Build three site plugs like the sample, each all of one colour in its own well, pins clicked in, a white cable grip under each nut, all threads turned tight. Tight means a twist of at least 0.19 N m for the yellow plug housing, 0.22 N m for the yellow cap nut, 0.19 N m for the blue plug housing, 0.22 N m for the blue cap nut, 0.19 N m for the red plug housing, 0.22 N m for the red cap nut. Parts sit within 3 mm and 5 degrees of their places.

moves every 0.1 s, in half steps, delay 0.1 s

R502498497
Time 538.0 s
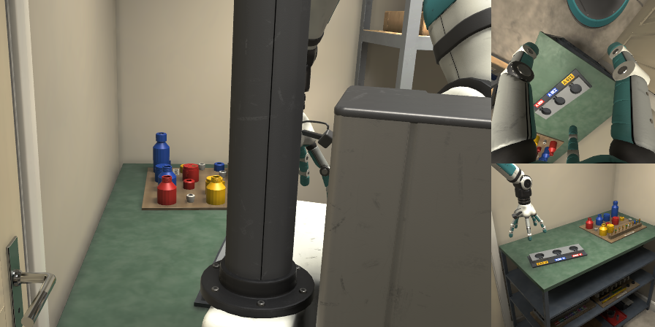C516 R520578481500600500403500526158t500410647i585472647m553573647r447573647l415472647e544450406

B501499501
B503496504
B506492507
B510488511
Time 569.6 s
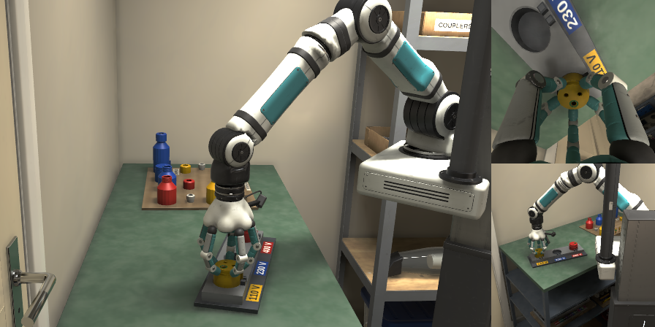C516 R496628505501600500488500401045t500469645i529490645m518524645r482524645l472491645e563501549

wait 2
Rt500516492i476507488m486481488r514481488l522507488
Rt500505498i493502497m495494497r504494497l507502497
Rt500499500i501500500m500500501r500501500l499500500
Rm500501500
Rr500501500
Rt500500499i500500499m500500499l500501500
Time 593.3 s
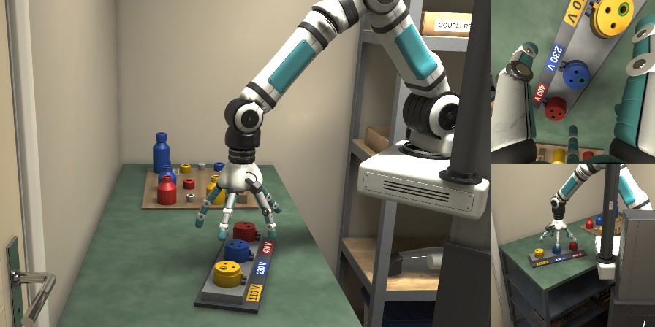C516 R501617540500600499417500556158t500409646i613463629m552573647r448572647l388464630e572485568

R503488621501484498500t500509500m495493500r505493500
R503492624503484500500t500510500m494492499r506492499
R503494624502484501500t500509500m494492499r506492499
R503494624502484501500t500507500m494492500r506492500
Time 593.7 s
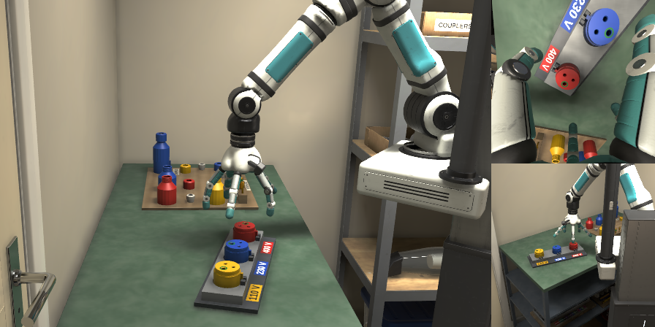C516 R502615566500600499412500548144t500420647i613463629m547565647r453565647l388464631e575481578

R503494624503486500500t500506500m494492500r506492500
R503494624503486500500t500506500m494491500r507491500
R504496622500484500500t500506500m493491500r507491500
R504496622500484500500t500507500m493491500r507491500
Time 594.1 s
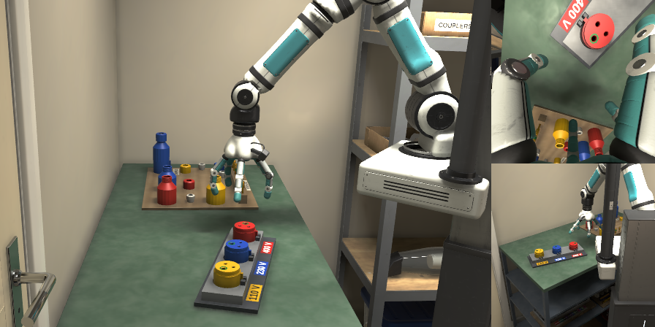C516 R502614592500600499407500537121t500429647i613463629m540555647r460554646l388464631e576480589

R503496624503484500500t500508500m493490500r507491500
R503498624503484500500t500508500m493490500r507490500
R503502621502484501500t500508500m493490500r507490500
R504508616502484501500t500508500m493491500r507490500
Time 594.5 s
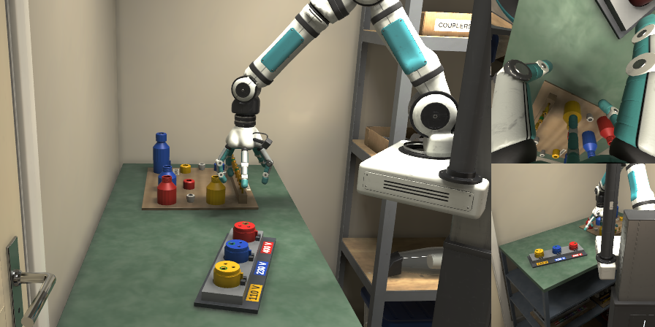C516 R503613618500600499403500526097t500438647i613463629m531544647r469544646l388464631e575482599

R503512604503486500500t500508500m493490500r507490500
R504522584503492500500t500509500m493490500r507490500
R503526558502496501500t500510500m493490500r507491500
R503524532t500511500m493491500r507491500
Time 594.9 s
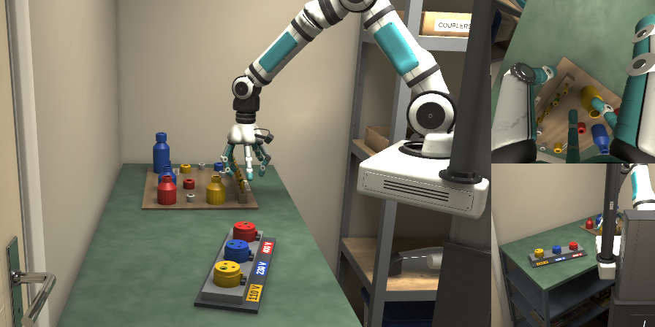C516 R503617640500600500401500516071t500448647i613463629m523532647r477532647l388464631e573486609

R502518514t500511500m493491500r507490500
Rt500511500m493490500r507490500
R503502500t500511500m494491500r506491500
Rt500511500m497495500r503495500
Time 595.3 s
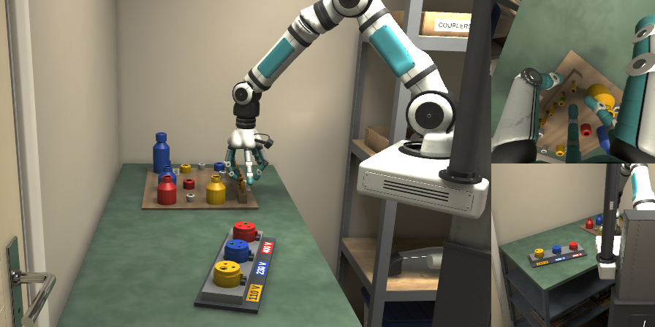C516 R504621645500600500401500516044t500462647i613463629m515521647r485521647l388464631e571488612

Rt500511500m498496500r502497500
R503498500500498500500t500511500
Rt500504498i499500501m497496498r503496498
R503498500500500500500t500500499i501500500m499500499r501499499
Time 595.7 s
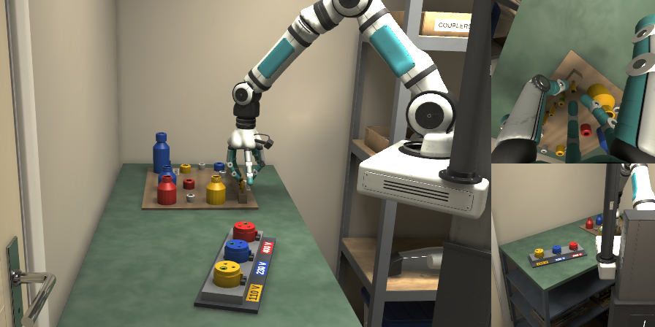C516 R504621644500600500401500515026t500476647i613463629m512515647r488516647l388464631e570488611

Rt500502500
Rt500506498i499501501m497496498r503496498l499500499
Rt500515492i496501504m492489493r508489493l502500502
Rt500522486i494502505m488483487r512483487l505501504
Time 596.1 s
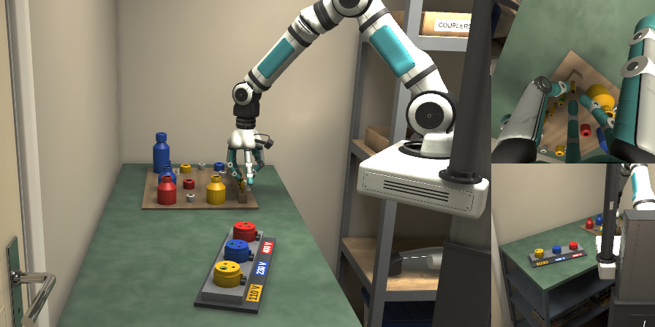C516 R504621644500600500401500515020t500480646i612464630m510514646r490514646l389464631e570488611

Rt500496504i502499497m503505503r497505503l498499498
Rt500489507i504499497m503507504r497508504l497499497
Rt500488507i505498495m505510505r495510505l496499496
Rt500496502m503505502
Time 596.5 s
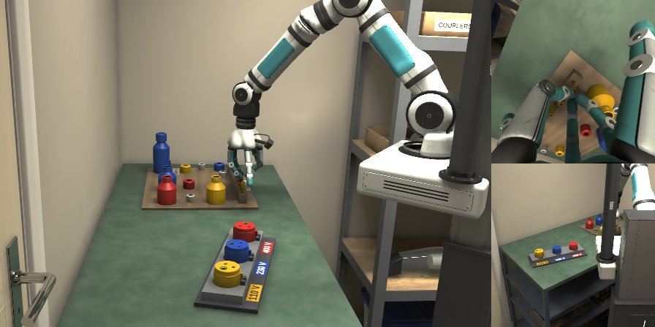C516 R504621644500600500401500515011t500485644i610464631m508510644r492510644l389464631e570488611

hold
hold
R502510501r500501501
R502522501t500501500m499499500r501500500
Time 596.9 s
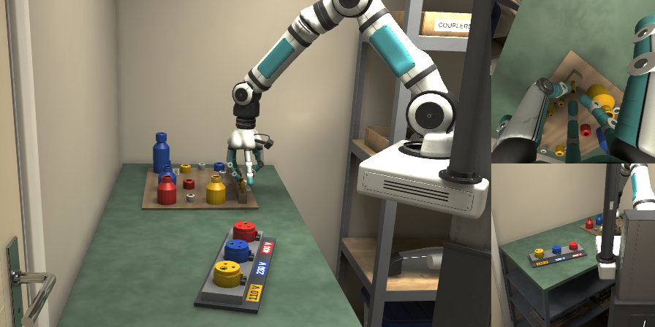C516 R504621644500600500401500515021t500481646i613463629m511515646r489515646l388464629e570488611

R502524501t500505500m497497500r503497500
R502518501r503496500
R503510500t500505500m497496500
Rt500505500m498496500r503496500
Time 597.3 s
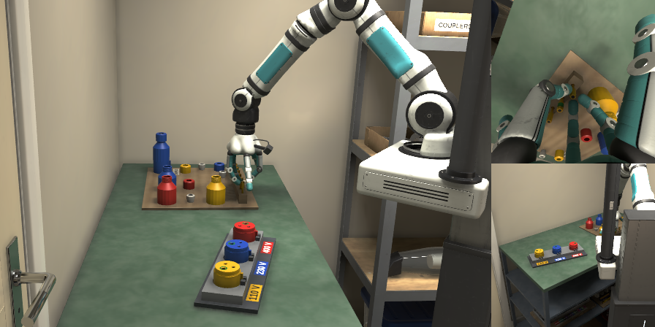C516 R503626644500600500401500515016t500485646i613463629m509513646r491513647l388464629e568491613

Rt500504500m498496500r503496500
Rt500505500m497496500r503496500
Rt500501499m499499499r501498499
Rt500516490i498501502m491489491r508488491l502501502
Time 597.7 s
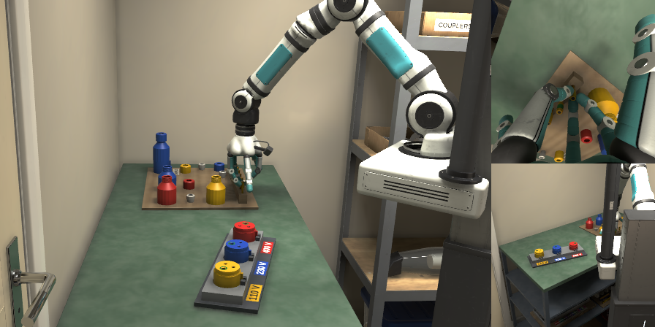C516 R503626644500600500401500515008t500488647i613463629m508510647r493510648l388464629e568491613

Rt500529477i496501503m484478480r516478480l504501504
Rt500536467i494502505m480473472r521472471l506502505
R504494501i494502505l506502505
R504482501t500534469i494502505r520473472l506502505
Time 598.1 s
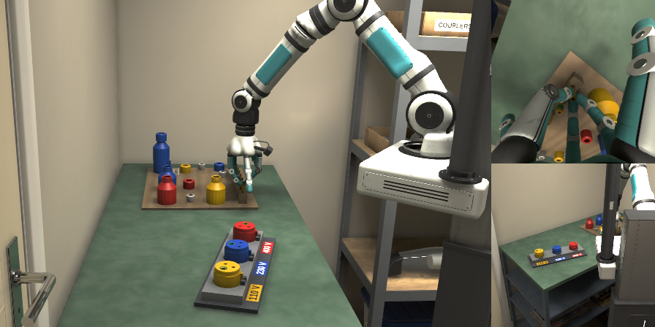C516 R503626644500600500401500515005t500491645i609464632m507508646r494509646l391465632e568491613

R503464500i494502505l506502505
R501442498i494502504l506502504
R502426491i494502504l506502504
R503416464500498500500t500533470i494502504l507502504
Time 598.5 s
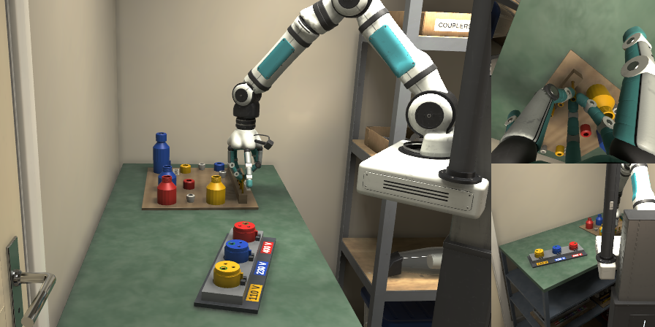C516 R503619644500600500401500515004t500491645i602467637m507508646r494509646l398467638e571488611

R503416431i494502504l507502504
R503436401500496500500i494502504l507502504
R502462386498496499500i494502503m479474473l506502503
R501484377498496499500i494502503
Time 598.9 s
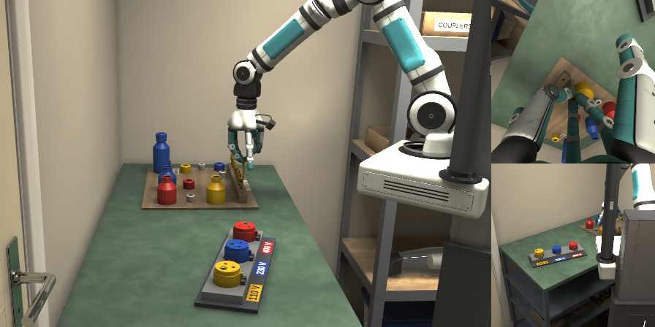C516 R503603631499600501401499513004t500491645i595469642m507508646r494509646l406469643e580479602

R501496374
R501504374500496500500
R503506376
R503508376497496500500
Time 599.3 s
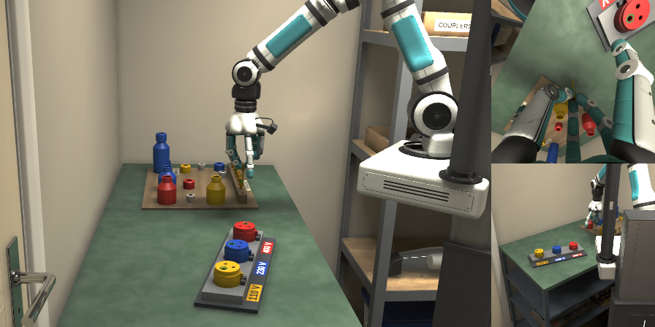C516 R503602604500600501401500511004t500491645i590471645m507509646r494509646l410471645e582477592

R503508376
R503512378497496500500
R502516386
R504520407m479474472r521473471l501500501
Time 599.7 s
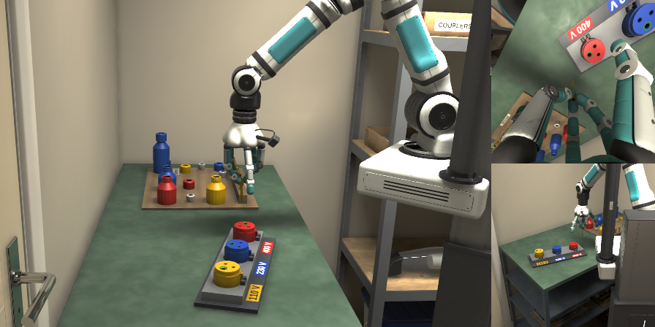C516 R502604578500600501400500508004t500491645i589471645m507509646r494509646l410471645e581477583

R502520428
R502518458
R502516478
hold
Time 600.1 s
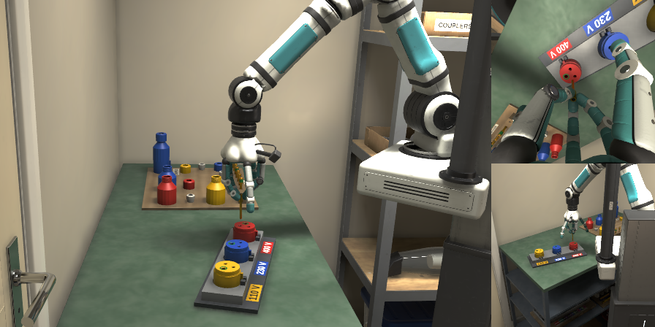C516 R502609562500600500400500508004t500491645i589471645m506509646r494509646l410471645e578480577

hold
R503498502500498500500
hold
R503498500
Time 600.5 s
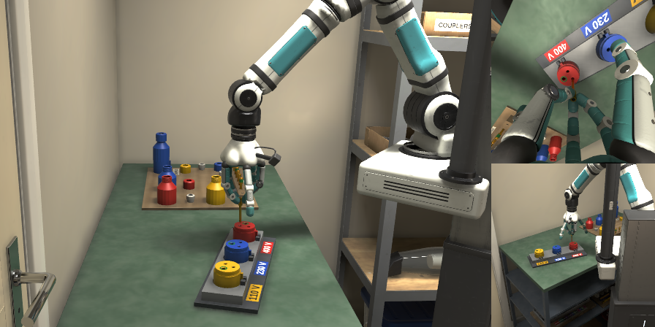C516 R502610561500600500400500507004t500491645i589471645m506509646r494509646l411471645e577480577

hold
hold
hold
R504502501501500506500
R507508501503500510500
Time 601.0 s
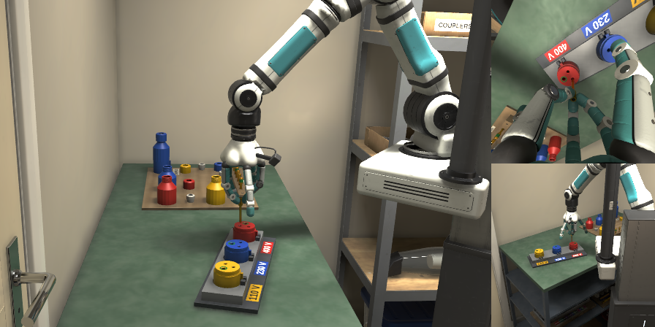C516 R502610561500600500400500507004t500491645i589471645m506509646r494509646l411471645e577480577

R507514501
R504520501500500503500
R502526501
R502530501
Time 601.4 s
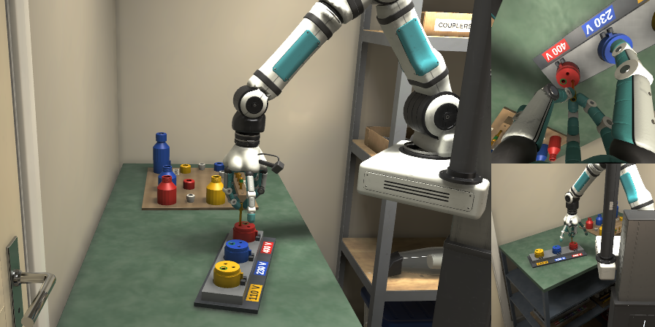C516 R503614561496600501400496507004t500491645i589471645m506509646r494509646l411471645e577480576

R502530501
R503532502t500532471r522473470l500500499
R503534502
R504538501
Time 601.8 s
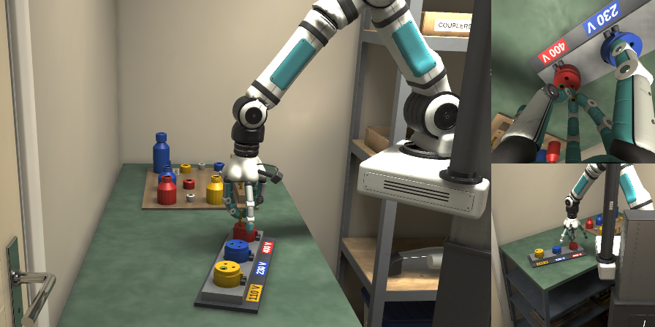C516 R502620561496600501400496507004t500491645i589471645m507509646r494509646l411471645e573483575

R503536500
R503528502
R503520502t500533469m480474473r519473472
hold
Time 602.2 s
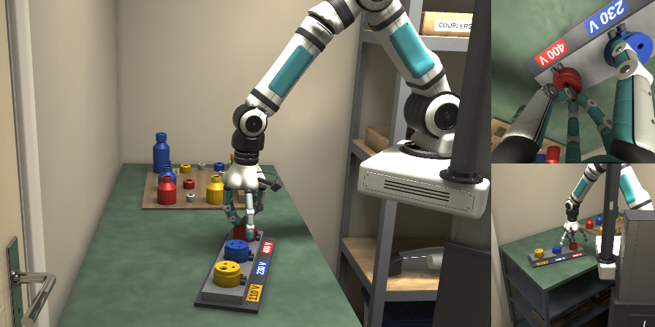C516 R502624561495600501400495507004t500491645i589471645m507508645r494509645l411471645e570485575

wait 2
R503508502t500519487m489485488r511485488
R502500501t500500501m500499500r501500500
R502500501t500499500m500500499r500501500
R502500501m500500499
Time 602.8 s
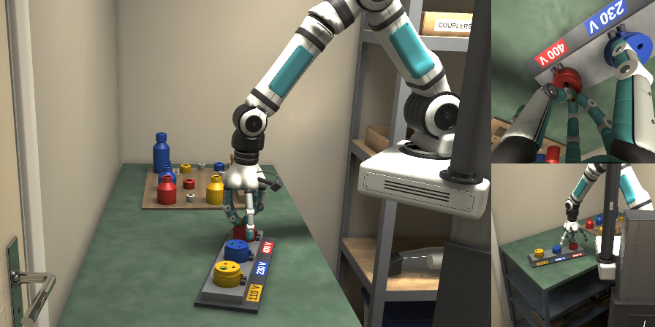C516 R502624561496600501400496507006t500490645i589471645m507509646r493510646l411471645e571485575

Rt500500498m500500499r500500499
Rt500500499i502500499m501501500r500501499l498500499
Rt500498499m502503500r498502499
Rt500498500r498503500
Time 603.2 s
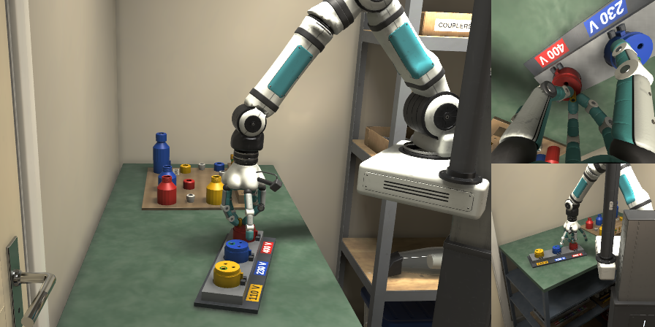C516 R502624561496600501400496507010t500488645i590471645m508510645r492511645l410471644e570485575

Rt500498500r499502500
Ri504498498r499501501l496498498
R502494501t500498501i513495493m500501501r499501501l487496493
R503480502t500497502i516495490m501501501l487495492
R503466510i513496491m501501501l488496492
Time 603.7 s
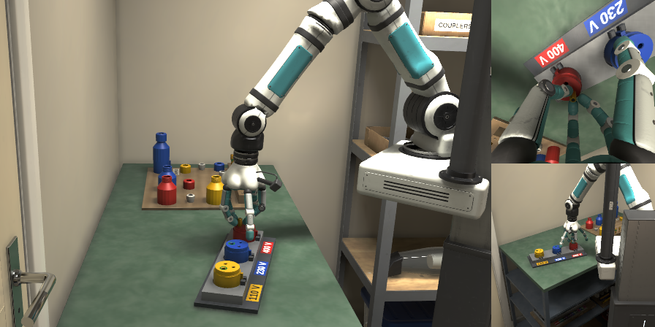C516 R502624561496600501400496507015t500486645i596469642m510513645r490513646l404469642e571485575

R503456542t500498501i508497493l490497492
R500454578t500498500i507497493m501502500r499501500l492498494
R498466610t500498500i504499497l494498495
R499482626500500497500i504499496m500501500
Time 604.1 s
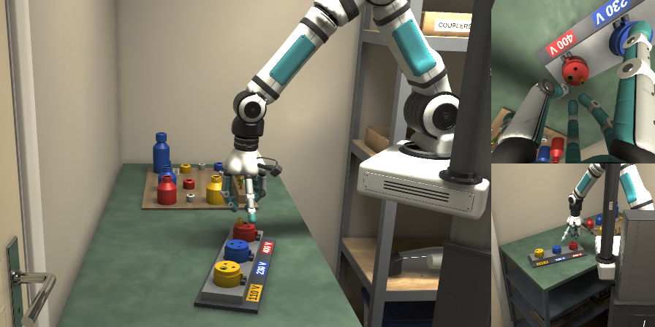C516 R502616569496600501400496507019t500483646i609464633m511514646r490514646l390465632e576481579

R499494633
R499498633
R499500633501498498500
R500502631
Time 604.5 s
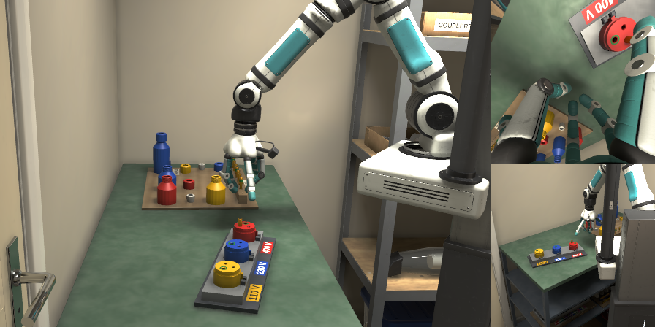C516 R502614596497600500400497507021t500481646i612464630m511515646r489515646l388463629e577480590

R499502633501500498500
R499502633501500498500
R499502633
R500504631501500498500
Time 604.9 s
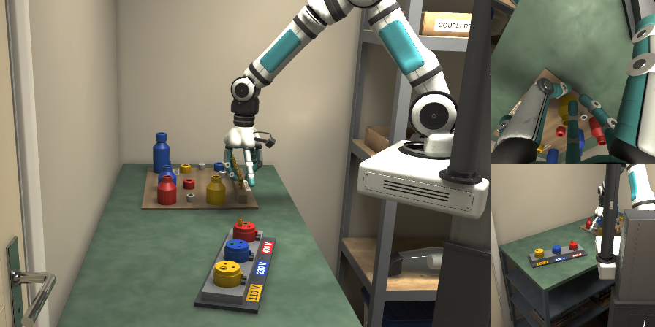C516 R501614625498600499400498506021t500481646i612463629m511515646r489515646l387463629e574483602

R499506628
R500510621501500498500
R499514603
R500518578
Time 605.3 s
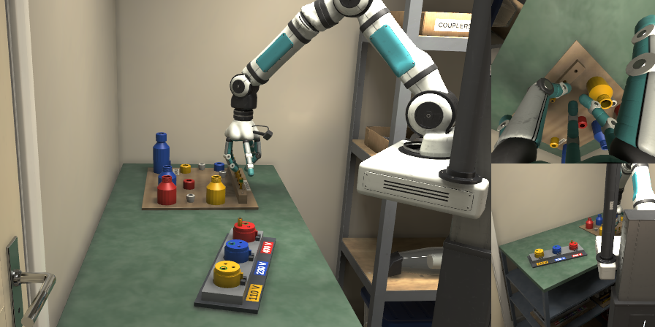C516 R501616652500600499400500506021t500481646i612463629m511515646r489515646l387463629e571489614

R501518548503500500500
R503516525
R503510510
hold
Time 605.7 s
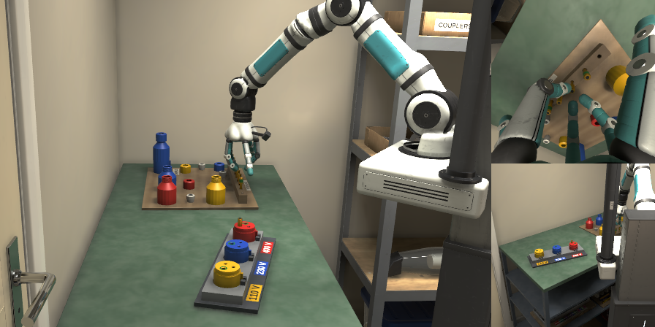C516 R501620664500600500400500506021t500481646i612463629m511515646r489515646l387463629e568494620

hold
hold
hold
R500510500
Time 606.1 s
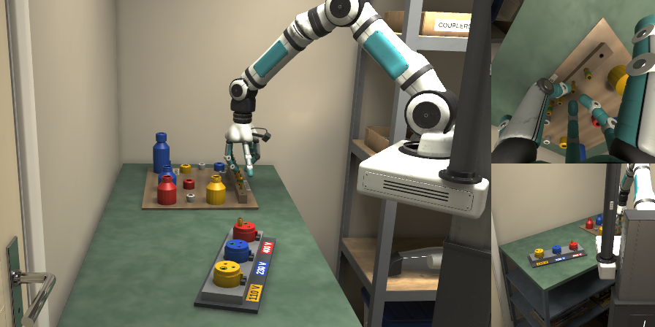C516 R501621664500600500400500506021t500481646i612463629m511515646r489515646l387463629e568494621

R500522500t500501500m499499500
R503524500t500504500m498497500r502497500
R503520500
R503510500t500504500m497496500r502497500
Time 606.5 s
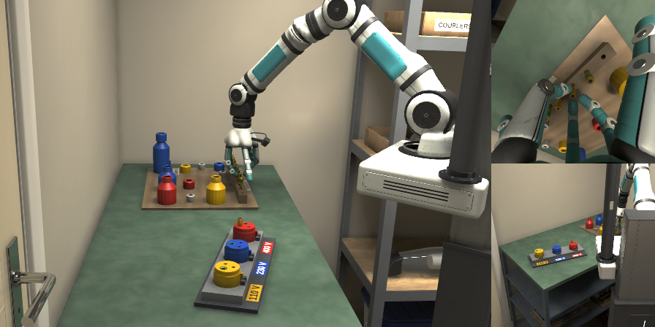C516 R501625664500600500400500506017t500483646i612463629m510513646r490514646l387463629e567496622

Rt500504500m497496500r503497500
Rt500504500m497496500r503497500
Rt500504500m497496500r503497500
Rt500499500m497496500r500499500
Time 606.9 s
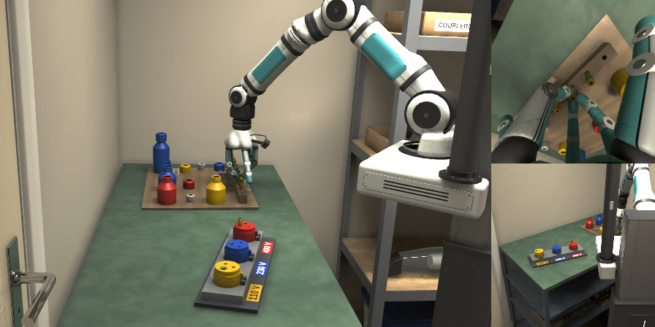C516 R501626664500600500400500506009t500488647i612463629m507510647r492511647l387463629e566497622

Rt500514491i498501502m492489492r508489492l502501502
Rt500528478i495501504m485479480r515479481l506502505
Rt500531475i494502505m484478478r517478479
R503496500t500526480i494502505m487481483r515481484l506502505
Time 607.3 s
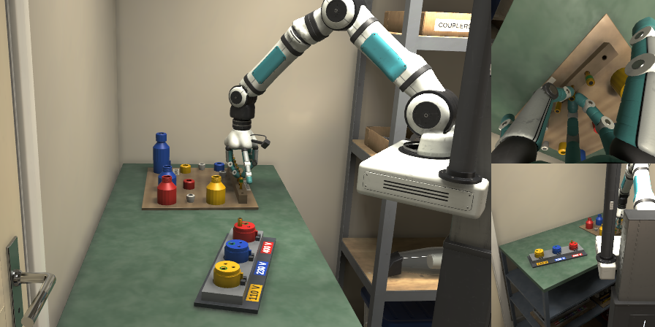C516 R501626664500600500400500506004t500489645i610464632m505507646r493508645l391465632e566497622

R503482500i494502505l506502505
R503466500i494502505r514481484l506502505
R503444500500496500500i494502504l506502504
R504428495500490500500i494502504r514481483l506502504
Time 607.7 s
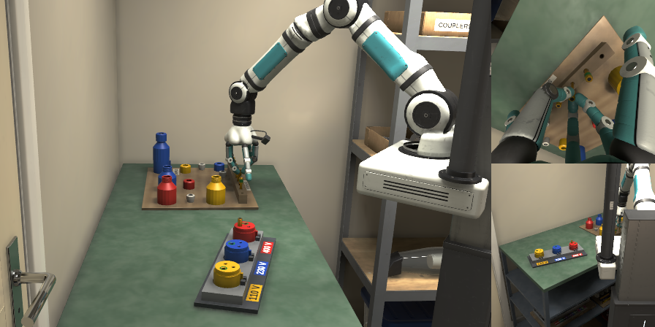C516 R501622664500600500400500506004t500490645i603467637m505507646r493509646l398467638e567495621

R504412475500480500500i494502504l506502504
R508406448500468500500i493502504l507502504
R509422416500452500500i493502504
R511448395498442499500t500529477m485479480r516479480
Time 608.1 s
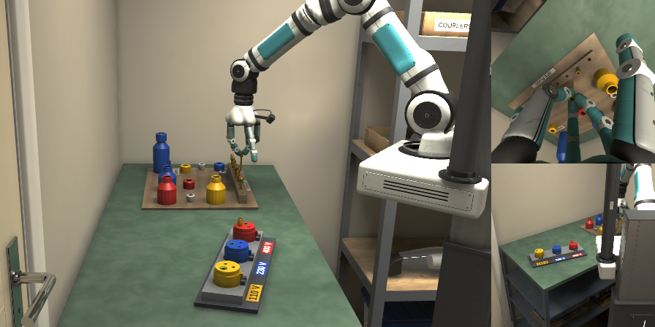C516 R501603656500600501401500487004t500490645i595469642m505507646r493509645l405469643e575486614

R510474382498440499500t500531473i495502502m483476476r518476477l503501501
R512490380500442500500t500534470m482474473r519474474l503501501
R513502379500446500500l503501501
R513506379498448499500
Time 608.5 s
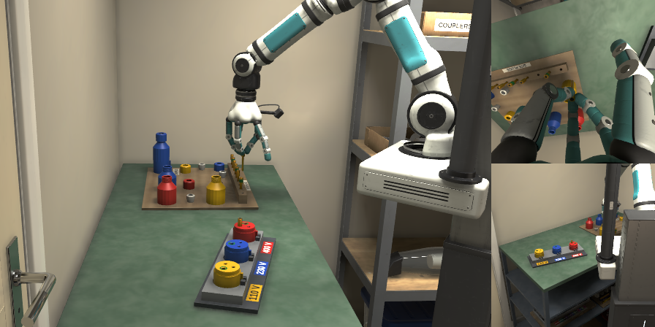C516 R503599631500600501416500446004t500490645i589471645m505507646r493509645l409471644e581479602

R513508379497450500500
R513508379497450500500
R513508379500452500500
R513510379500452500500
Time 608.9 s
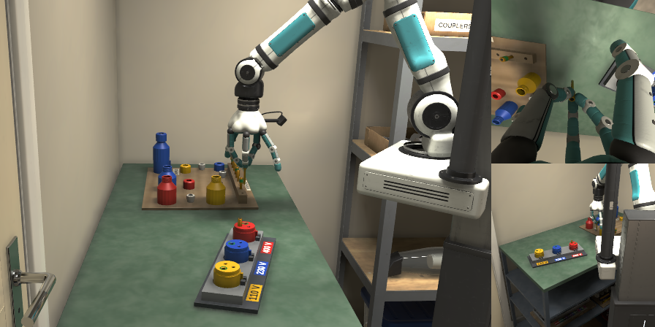C516 R505601605500600501441500419004t500490645i589471645m505507646r493509645l411471645e584476593

R513510379497452500500
R513510379497450500500
R512512383498452499500
R512516393500456500500
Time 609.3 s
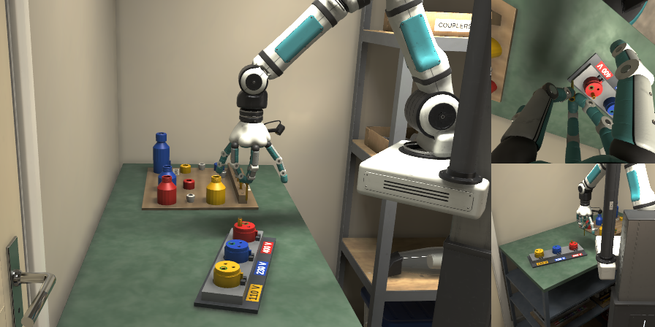C516 R506604579500600501474501404004t500490645i589471645m505507646r493509645l411471645e585475585

R510520412499470502500
R509522433497486500500
R506520459498494499500
R503516480
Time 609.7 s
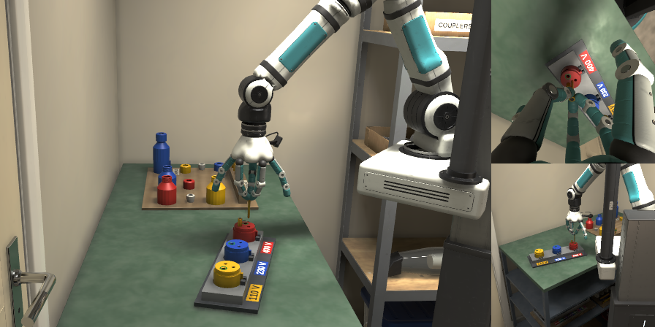C516 R508608561500600501492501400004t500490645i589471645m505507646r493509645l411471645e582477578

R502508494499498502500
hold
hold
hold
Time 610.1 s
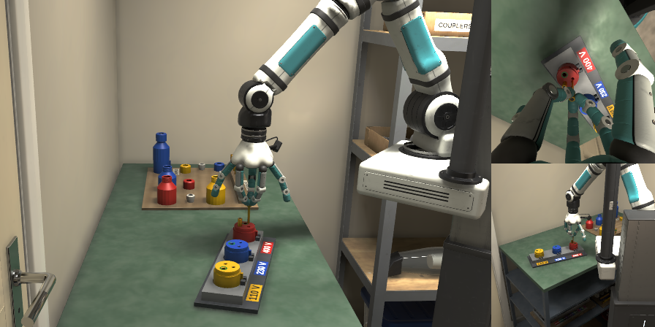C516 R508610560499600500494500400004t500490645i589471645m505507646r493509645l411471645e581478577

hold
R503506502497500500500
R503514502
R503518502
R503520502
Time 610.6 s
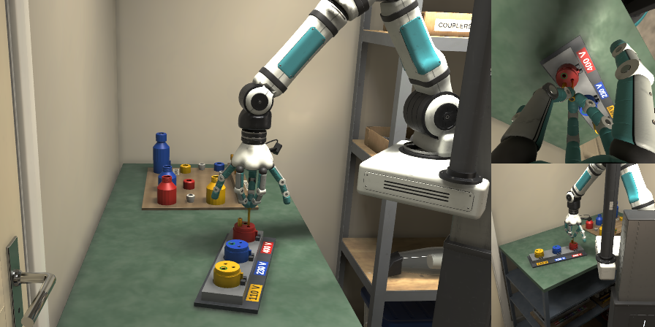C516 R508612560499600499494499400004t500490645i589471645m505507646r493509645l411471645e580478577

R504526501
R503528500
R502530501
R503532502
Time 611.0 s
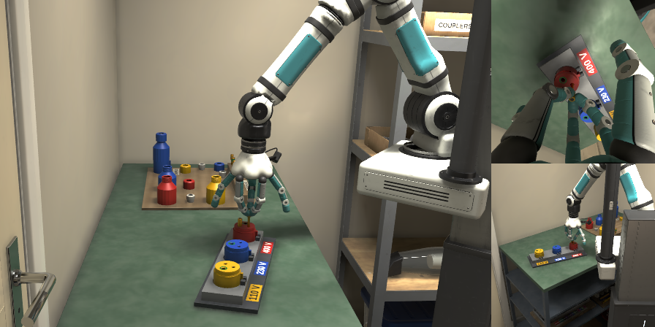C516 R508618560499600499494499400004t500490645i589471645m505507645r493509645l411471645e577480576

R502532501
R504538501
R503532500
R504526501
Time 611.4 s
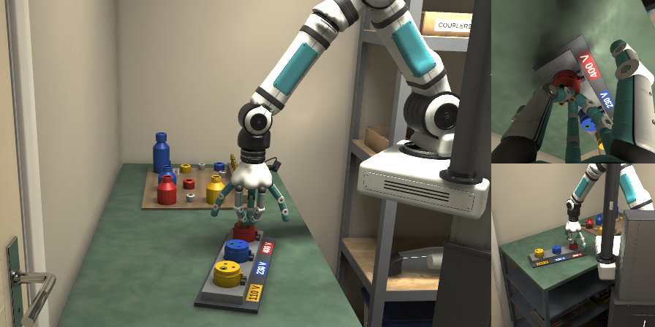C516 R508624560499600499494499400003t500490645i589471645m505507645r494509645l411471645e573483575

hold
R502520501500500500500
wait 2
R502510501t500527479m485480481r515479482
R502500501t500510494m495492495r506492495
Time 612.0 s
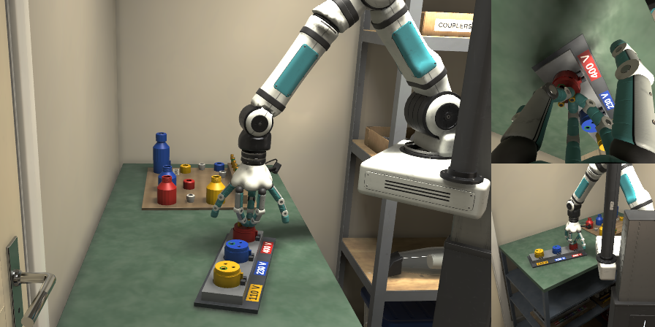C516 R508624560498600499494499400003t500490645i589471645m505507645r494509645l411471645e572483575

R502500501t500499500m500499500r501500500
R502500501m500500499r500500499
Rt500500499m500501499r500501499
Rt500500499r500501499
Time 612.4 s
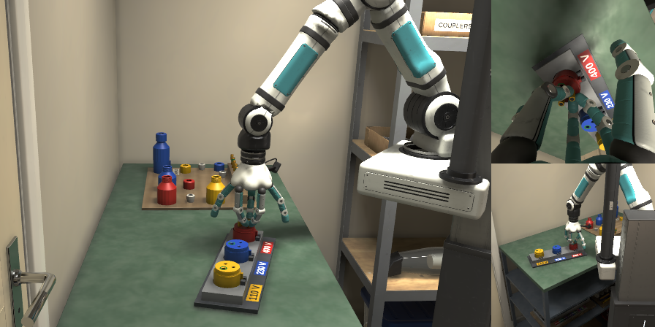C516 R508624560499600499494499400007t500487646i589471645m506508646r493510646l411471645e573483575

Rt500498500i502499499m501503500r498502500l498500499
Rt500498500m502503500r498502500
Rt500498500
Ri508498496m502503500l492497496
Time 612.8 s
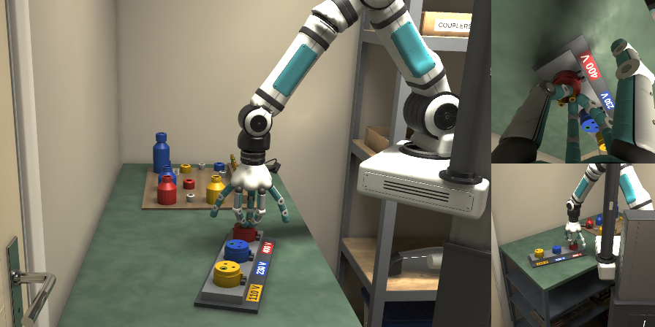C516 R508624560499600499494499400012t500485645i590471644m508511645r491512645l409471644e572483575

R503496500t500498501i515495491m502503501r499502501l486495491
R503482500t500498501i516495490l485495490
R502464507500502500500t500498501i514495490r499502501l487495490
R500442530500506500500r499501501l491497493
